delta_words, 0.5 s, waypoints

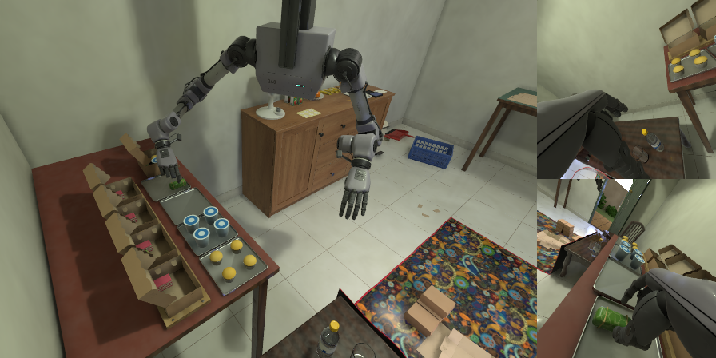R -378 730 973, 8 99 -11, 44 -14 -89, 24, tips 15 20 124, 23 73 125, 5 44 74, -11 40 66, -27 38 60. L 299 626 711, -6 98 -17, 33 18 93, 96, tips 15 12 123, 26 -105 124, 5 -106 125, -16 -106 122, -40 -102 103. Base. Camera 1583, 3 59 81, 100 -5 0

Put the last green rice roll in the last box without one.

R down 23 away 3 cw 1 close 9t500507500i500494500m500500500r500500500l500500500 L right 0 B500500500
